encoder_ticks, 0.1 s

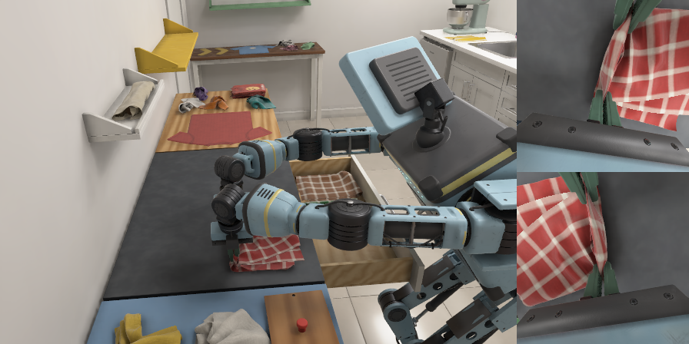R joints 121 12 -83 49 91 -88 -53, 675 -98 832, 0 16 -99, 100 0 0, 6. L joints 125 -4 -96 31 -76 83 123, 681 19 830, 0 -17 -99, -100 1 0, 4. Torso joints 304. Base. Camera 658 977 1600, -5 -88 -46, -100 8 -4
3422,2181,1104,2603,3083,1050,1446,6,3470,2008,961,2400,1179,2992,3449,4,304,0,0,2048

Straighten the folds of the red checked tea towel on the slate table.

3423,2181,1101,2607,3077,1053,1449,5,3468,2015,959,2412,1176,2984,3454,0,304,0,0,2048
